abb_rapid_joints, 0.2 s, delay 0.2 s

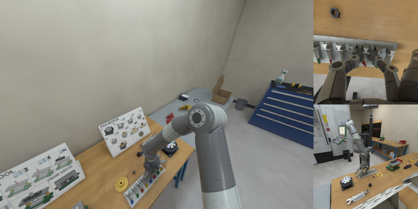R joints -8 42 36 121 141 -37 -59, 404 288 42, 0 0 -100, 86 -51 0, 9, tips 0 -18 176, 30 125 157, 0 15 178, -30 125 157. Torso joints 848. Base. Camera 28 175 878, 82 17 -54, 20 -98 0
MoveAbsJ [-8.4,42.3,36.1,121.3,140.9,-36.8,-59.4], vmax, fine, tool0;
g_MoveTo 9.2;
Set_thumb [0.0,-17.5,175.7];
Set_index [30.3,124.7,156.8];
Set_middle [0.0,15.0,178.1];
Set_ring [-30.3,124.7,156.8];
Set_torso [847.9];
Set_base [0.0,0.0,0.0];

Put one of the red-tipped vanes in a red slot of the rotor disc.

MoveAbsJ [-8.9,42.8,35.4,121.4,139.7,-35.9,-58.8], vmax, fine, tool0;
g_MoveTo 9.0;
Set_thumb [0.0,-17.4,175.7];
Set_index [30.3,124.4,157.2];
Set_middle [0.0,15.4,178.2];
Set_ring [-30.3,124.4,157.1];
